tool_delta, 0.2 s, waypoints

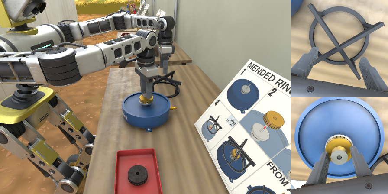R 1 351 618, 0 100 0, -43 0 90, 41. L 88 334 836, 0 100 0, -9 0 100, 78. Base. Camera 458, 0 51 86, 100 1 0

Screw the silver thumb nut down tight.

R500500500500500498500 L500500500
